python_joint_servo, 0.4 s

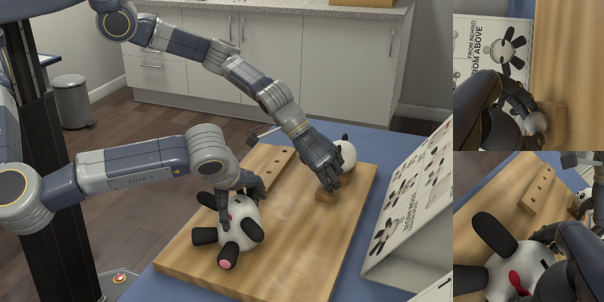R joints 28 64 -73 69 89 -74 -59, 531 -56 97, 4 -1 -100, -2 100 -1, 77, tips 15 9 124, 21 101 125, 4 101 125, -12 95 122, -28 103 103. L joints 36 64 -86 71 40 -44 -8, 666 177 68, 35 35 -87, -70 71 0, 25, tips 15 -24 125, 24 -66 126, 7 -63 126, -10 -40 66, -22 -39 60. Torso joints 585. Base. Camera 861 -716 654, -40 78 -48, 90 44 -4
right.servo_j([0.496, 1.113, -1.265, 1.213, 1.546, -1.286, -1.032])
right.gripper.move(0.077)
right.move_thumb(0.015, 0.009, 0.124)
right.move_index(0.021, 0.101, 0.125)
right.move_middle(0.004, 0.101, 0.125)
right.move_ring(-0.012, 0.095, 0.122)
right.move_little(-0.028, 0.103, 0.103)
left.servo_j([0.624, 1.121, -1.509, 1.240, 0.692, -0.767, -0.143])
left.gripper.move(0.025)
left.move_thumb(0.015, -0.024, 0.125)
left.move_index(0.024, -0.066, 0.126)
left.move_middle(0.007, -0.063, 0.126)
left.move_ring(-0.010, -0.040, 0.066)
left.move_little(-0.022, -0.039, 0.060)
torso.move(0.585)
base.move(0.000, 0.000, 0.000)

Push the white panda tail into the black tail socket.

right.servo_j([0.497, 1.105, -1.270, 1.207, 1.543, -1.282, -1.036])
right.gripper.move(0.062)
right.move_thumb(0.016, 0.042, 0.118)
right.move_index(0.020, 0.082, 0.127)
right.move_middle(0.004, 0.090, 0.125)
right.move_ring(-0.012, 0.089, 0.122)
right.move_little(-0.028, 0.104, 0.103)
left.servo_j([0.626, 1.131, -1.504, 1.249, 0.703, -0.781, -0.146])
left.gripper.move(0.006)
left.move_thumb(0.017, -0.051, 0.116)
left.move_index(0.022, -0.054, 0.122)
left.move_middle(0.005, -0.053, 0.121)
left.move_ring(-0.010, -0.041, 0.062)
left.move_little(-0.020, -0.040, 0.056)
